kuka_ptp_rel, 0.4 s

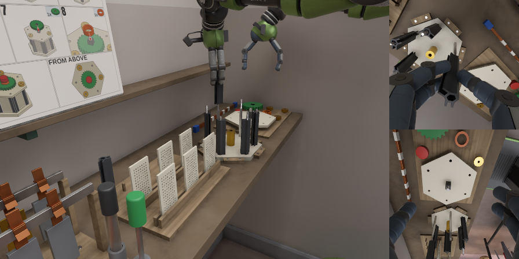R joints 0 -1 99 22 -63 164, 514 -157 202, -6 21 -98, -96 -28 0, 100, tips 0 -59 145, 12 58 147, -12 57 146. L joints -9 9 88 28 -69 138, 548 95 196, -6 -3 -100, 66 -75 -2, 8, tips 0 12 145, 12 -13 146, -12 -13 146. Torso joints 842. Base. Camera 134 777 351, 55 -75 -36, -81 -58 -3

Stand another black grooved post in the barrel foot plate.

R: GRIP(99.8)
L: PTP_REL {A1 0.06, A2 0.41, A3 -8.29, A4 2.04, A5 7.16, A6 -4.46}
L: GRIP(0.3)
